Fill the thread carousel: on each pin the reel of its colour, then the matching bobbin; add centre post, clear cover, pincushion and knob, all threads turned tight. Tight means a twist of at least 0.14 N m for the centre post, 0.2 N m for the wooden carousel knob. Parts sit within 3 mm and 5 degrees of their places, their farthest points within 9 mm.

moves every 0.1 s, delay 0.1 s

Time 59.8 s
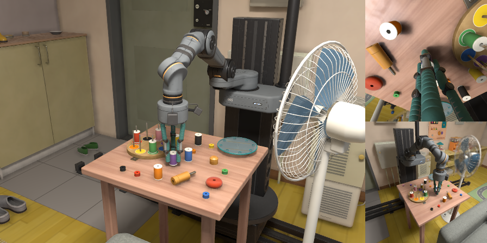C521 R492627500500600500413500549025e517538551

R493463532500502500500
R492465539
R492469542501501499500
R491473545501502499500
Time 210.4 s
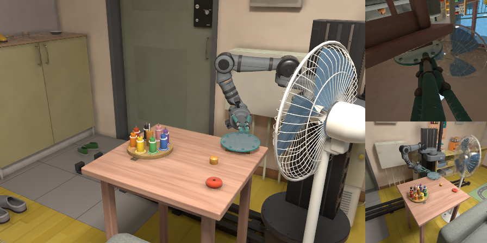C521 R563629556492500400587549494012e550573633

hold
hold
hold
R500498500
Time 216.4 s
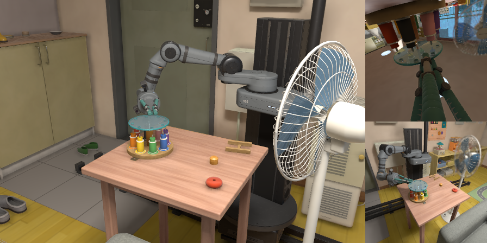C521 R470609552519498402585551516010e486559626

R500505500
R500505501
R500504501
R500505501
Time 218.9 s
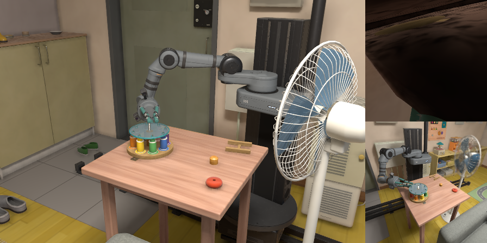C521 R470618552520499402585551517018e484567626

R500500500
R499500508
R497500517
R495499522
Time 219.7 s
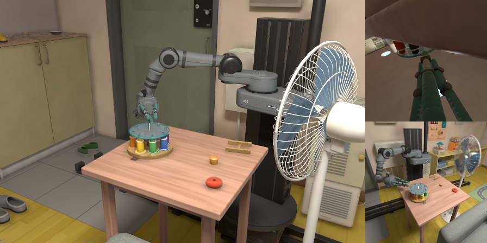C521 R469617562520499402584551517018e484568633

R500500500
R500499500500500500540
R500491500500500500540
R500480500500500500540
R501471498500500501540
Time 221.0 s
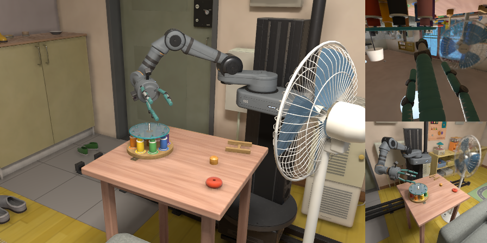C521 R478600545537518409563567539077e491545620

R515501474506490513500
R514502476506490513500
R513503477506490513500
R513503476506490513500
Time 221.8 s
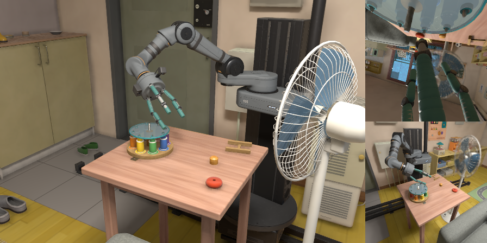C521 R490602524549551429517574565077e500535598

R513504478506490513500
R513505478506490513500
R512505478505490514500
R512505478505490514500
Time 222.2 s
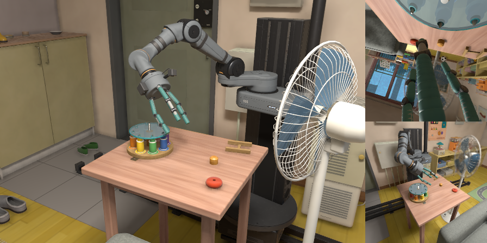C521 R496604514548566442491569572077e506532587

R511505479506490513500
R511506478506490513500
R511507478506490514500
R512506477506490514500
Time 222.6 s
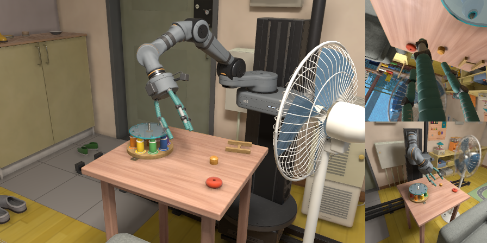C521 R501607504541580456467558574077e512531576

R512506477506490514500
R512507477506490513500
R512507477505491513500
R511507477505491513500
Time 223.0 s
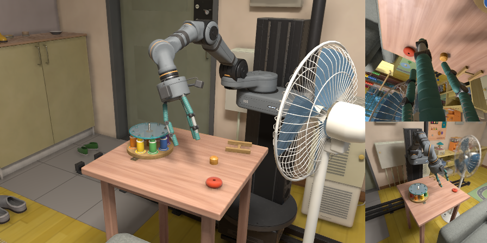C521 R506610494529591469445542572077e521531563

R512507476506490514500
R512509475506490514500
R513510474506490513500
R513510474506490513500
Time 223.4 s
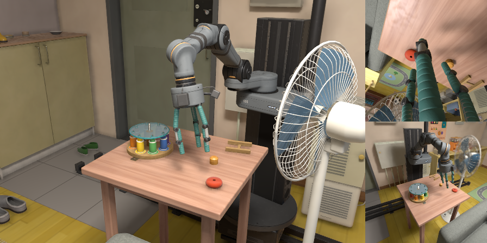C521 R511613484514597481428523565077e530534550

R513512472505490514500
R514514471505490514500
R514517472505490513500
R511519477504492510500
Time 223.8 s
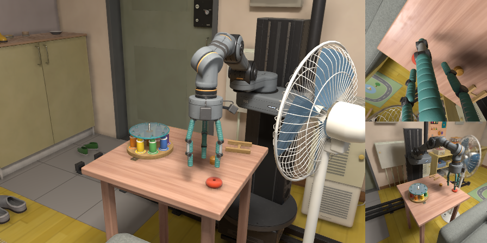C521 R517619471496599490416502554077e541541535

R507518485503495507500
R502511493501498504500
hold
hold
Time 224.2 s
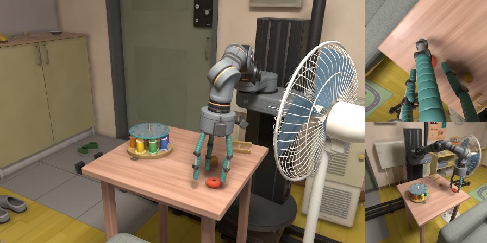C521 R520625466488599493413493548077e548549526

hold
R502508500
R504516500e498507501
R502518500
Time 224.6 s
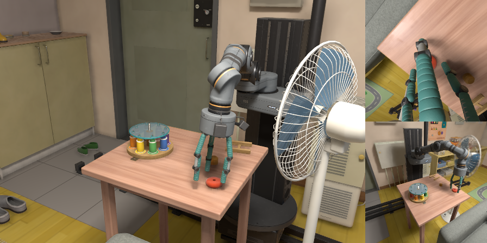C521 R521627466488599493413493548077e548549527

R500515501
R500508500
hold
R500500500
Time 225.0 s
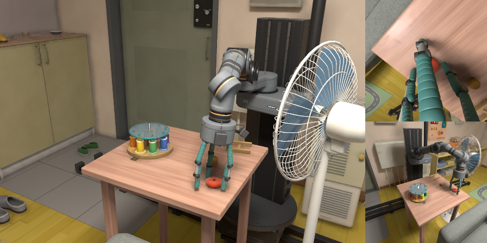C521 R521632466488599493413493548077e547552527

hold
R500500500500500500480
hold
hold
hold
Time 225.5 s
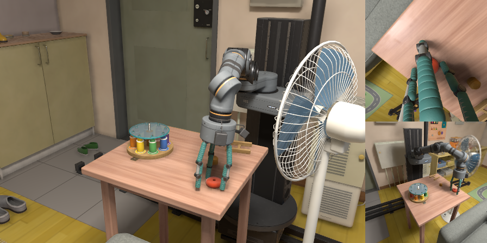C521 R521632466488599493413493548066e547552527

hold
hold
R499499501
R497491503
R493482508
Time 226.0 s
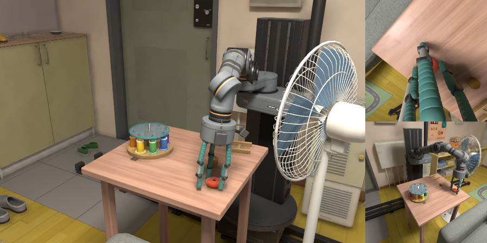C521 R521632466488599493413493548060e547552527

R484475519
R475473530
R469474536
R469478537
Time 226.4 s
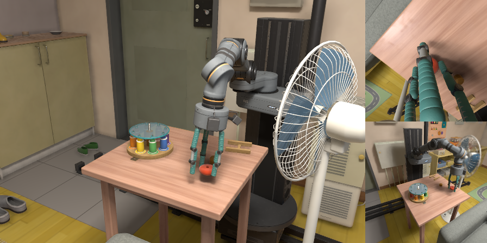C521 R514623474488599493413493548060e543543534

R468480538
R467482539
R466483540
R467484540
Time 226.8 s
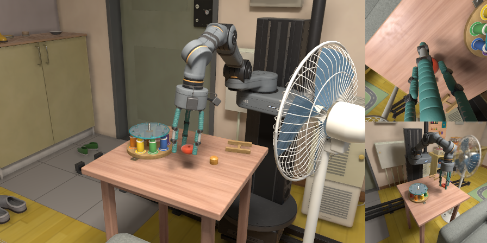C521 R500613490488599492413493548060e535532548

R466485540
R466486541
R466488541501500500500
R465490541
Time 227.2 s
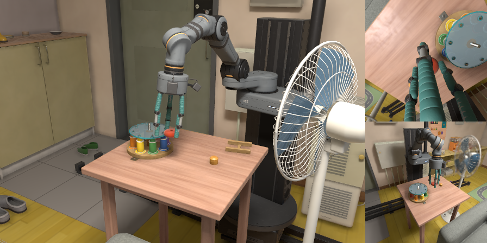C521 R485607508488599492413493548060e528526561

R465491540
R468494538
R476499529e486503518
R484504518
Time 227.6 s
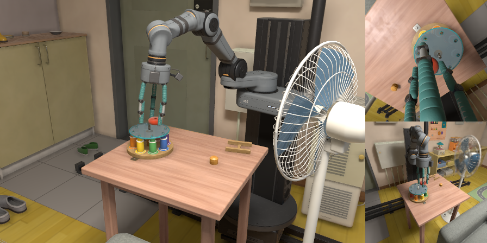C521 R470603526488599493413493548060e521524572

R492504508
R498502502
hold
hold
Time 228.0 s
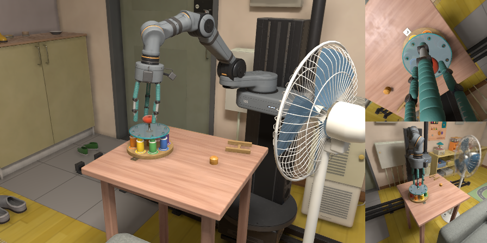C521 R466604531488599493412493548060e518526575

hold
R499502499
R498504499
R499505499
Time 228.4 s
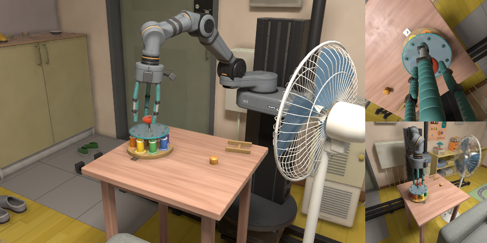C521 R466605531488599493413493548060e518526575

R500505499
R500505500
R500505500
R500505501
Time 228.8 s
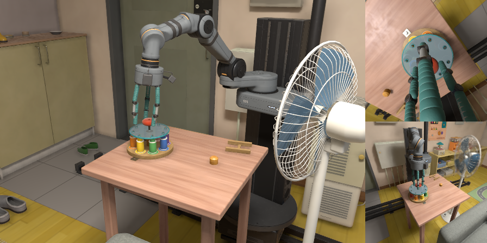C521 R465607530488599493413493548060e517527575

R500505501
R499505500
R500505500
R500505500
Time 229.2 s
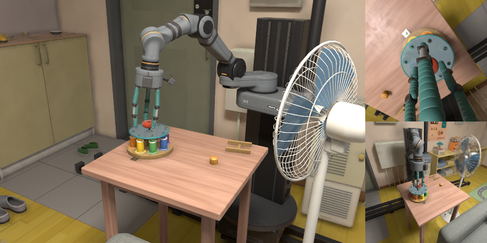C521 R465609531488599493413493548060e517527575

R500505500
R500506500
R500505500
R500505500
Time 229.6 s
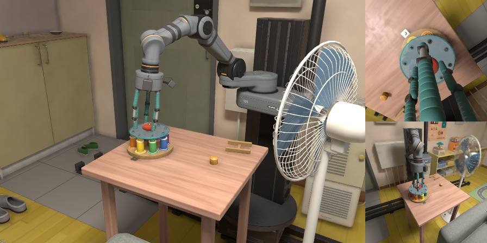C521 R465612531488599493413493548060e517528575

R500505500
hold
R500500500
hold
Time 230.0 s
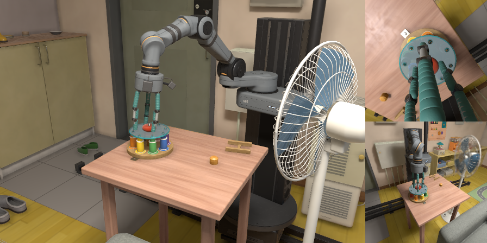C521 R465612531488599493413493548060e516528575

hold
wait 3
R500500500500500500509
hold
hold
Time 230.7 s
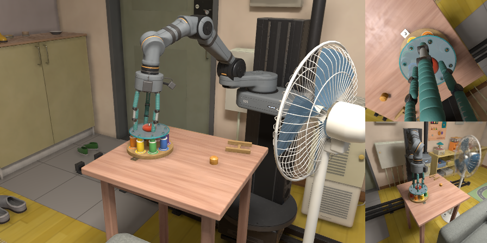C521 R465612531488599493413493548060e516528575

hold
R501496500
R501488499
R506484497
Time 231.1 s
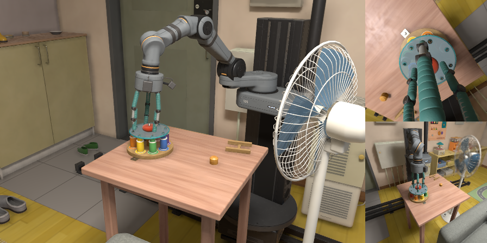C521 R465612531488599493413493548069e517527575

R518487492501500499500
R531493487
R541500482502501498500
R547506480502501497500
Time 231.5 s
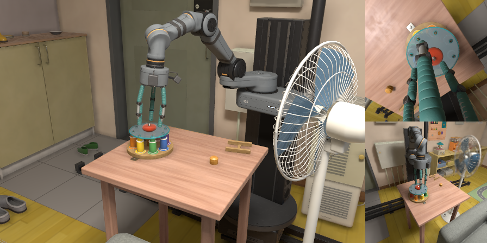C521 R473607527489599494413493548069e521524574

R548511480502500497500
R548513480501500497500
R547514480501500497500
R548515480502500497500
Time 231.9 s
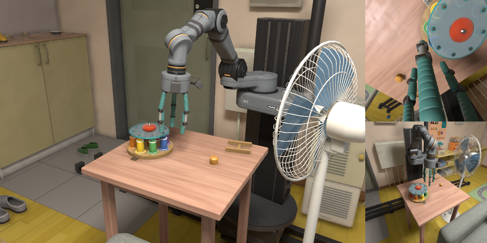C521 R493611519493600496413495549069e531521569

R546516480502500497500
R546517480501500497500
R545518481501500497500
R539518484501500497500
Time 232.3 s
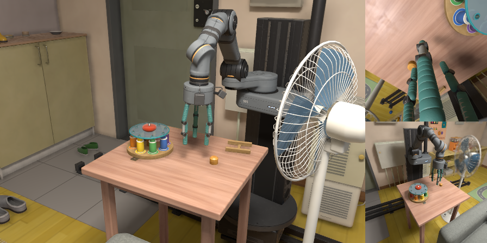C521 R514618510496600499413497549069e539522561

R529515488
R517510493500500499500
R507504497500500499500
R501501499
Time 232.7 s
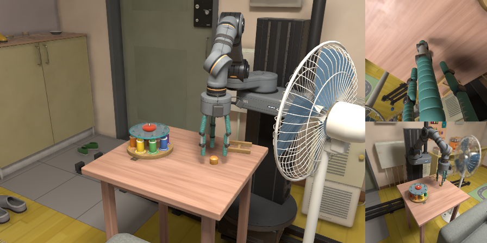C521 R527624504499600500413499549069e544524554

hold
hold
R500505501500500500477
R500512502
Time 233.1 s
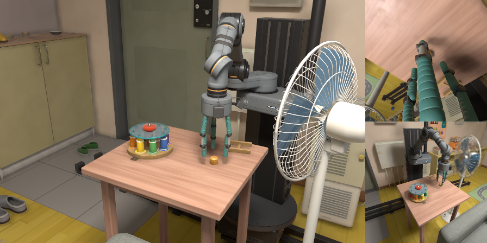C521 R528624504500600500413499549069e544525554

R500516501e496510499
R499516500e496510498
R499514500
R500511500
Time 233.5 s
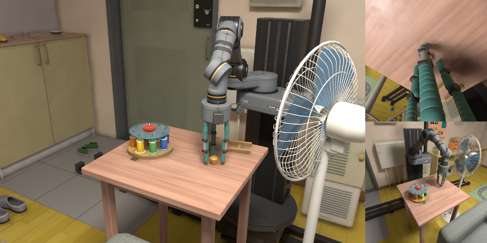C521 R528631505499600501413499549046e543528553

hold
R500501501
R500500500
hold
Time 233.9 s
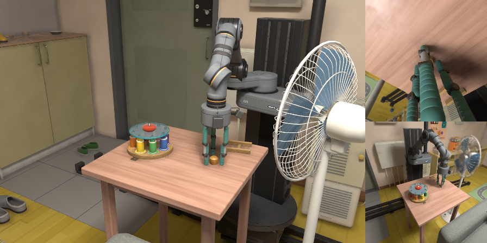C521 R528633505499600500413499549046e543529553

R500500499500500500476
hold
hold
hold
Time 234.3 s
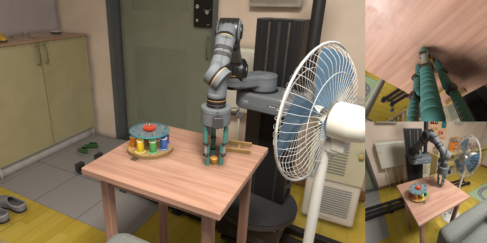C521 R528633504499600500413499549035e543529552

hold
hold
hold
R500500500500500500492
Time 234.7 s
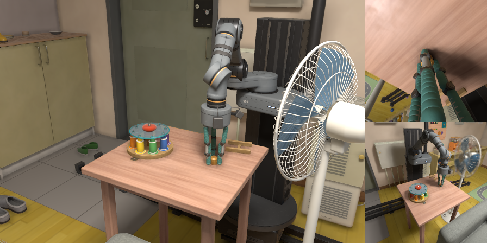C521 R528633504499600500413499549028e543529552

R500498501
R497490502500499500500
R491481504500496500500
R480474509500490500500
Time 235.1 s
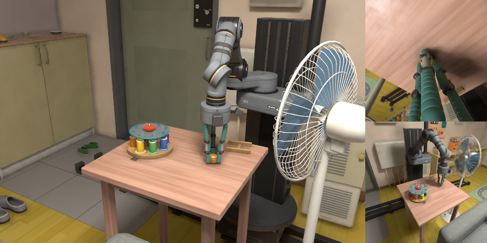C521 R527631505499600500412499547027e543528553

R471472515500485500500
R466474517500482500500
R465478517501481500500
R466482517501481500500
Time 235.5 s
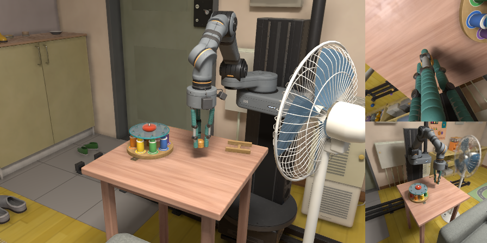C521 R514619511500600499403500526027e538524561

R466483516501481500500
R466484517500481500500
R466486516500482500500
R466487516500482501500
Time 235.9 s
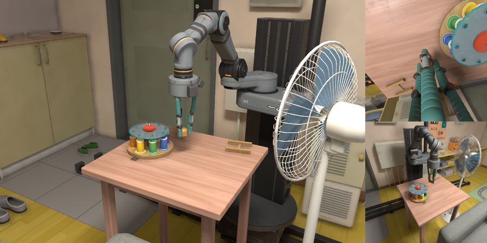C521 R499611519500600500400500497027e531523566

R466487516501481501500
R467488517501481500500
R466490517500481500500
R465492517500481501500
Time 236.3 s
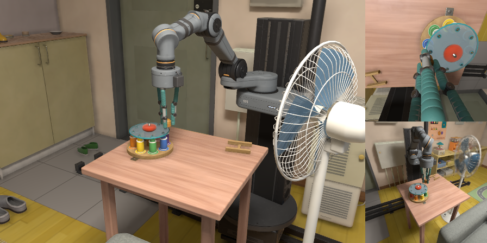C521 R484606526500600500405500470027e524525569

R466494517500482501500
R472499513500485501500
R480504509501486500500
R490504504501475500500
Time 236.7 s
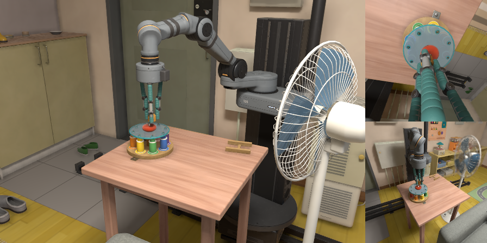C521 R471604533500600500415500447027e516529571

R497502501500462501500
R500500500500456501500
R500499500500459500500
R500500500500475500500
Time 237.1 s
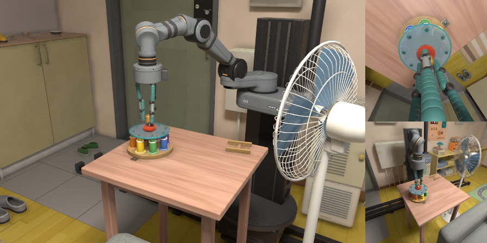C521 R469605533500600500457500410027e514531571

R500500500500491500500
hold
R500500500
R500501500
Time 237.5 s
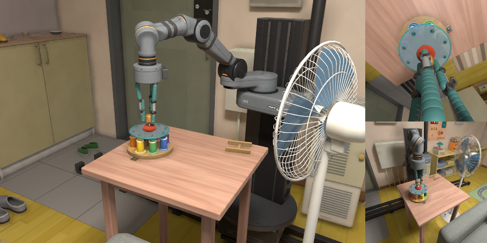C521 R469605533500600500471500404027e514531571

R500502500
R500503499
R500504499
R500505499
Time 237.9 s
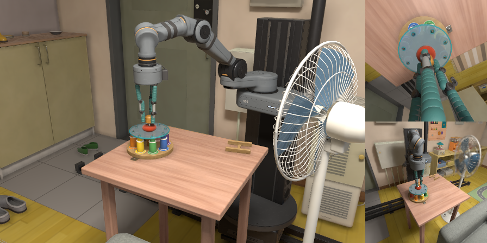C521 R469606533500600500471500404027e514531571

R500505500
R500504500
R500504500
R500504500
